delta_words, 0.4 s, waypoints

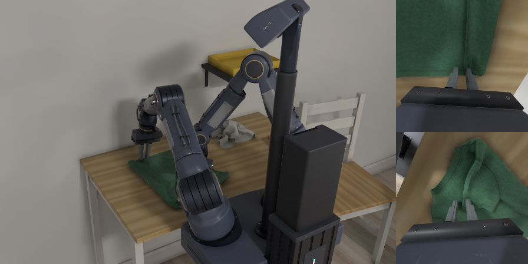R 2 958 1381, -9 100 3, -95 -9 29, 18. L -209 956 1590, -14 99 -3, -85 -13 -52, 18. Base. Camera 985, 1 47 88, 100 -2 0

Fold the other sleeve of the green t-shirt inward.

R right 16 up 19 near 1 tipnear 1 ccw 3 tipright 4 open 7 L right 16 up 18 away 3 tipaway 2 tipright 3 open 7 B500500500
